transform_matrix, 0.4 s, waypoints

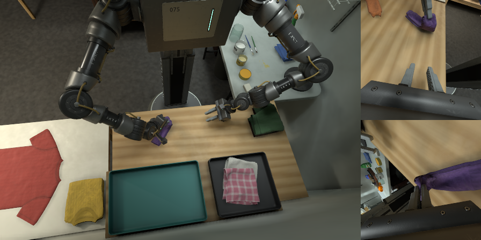R 351 -131 870, -42 51 -75, 47 -58 -66, 5. L 354 98 883, -3 -69 -72, -100 4 0, 31. Base. Camera 734 -165 1831, -37 11 -92, 16 99 5
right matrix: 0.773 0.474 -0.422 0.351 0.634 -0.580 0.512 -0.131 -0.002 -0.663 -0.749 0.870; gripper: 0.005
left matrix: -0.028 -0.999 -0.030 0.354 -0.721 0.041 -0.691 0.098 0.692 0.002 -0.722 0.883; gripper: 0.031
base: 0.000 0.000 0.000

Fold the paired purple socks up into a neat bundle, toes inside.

right matrix: 0.645 0.461 -0.609 0.361 0.764 -0.389 0.514 -0.143 0.000 -0.797 -0.604 0.868; gripper: 0.000
left matrix: -0.028 -0.999 -0.030 0.354 -0.721 0.041 -0.692 0.099 0.693 0.003 -0.721 0.883
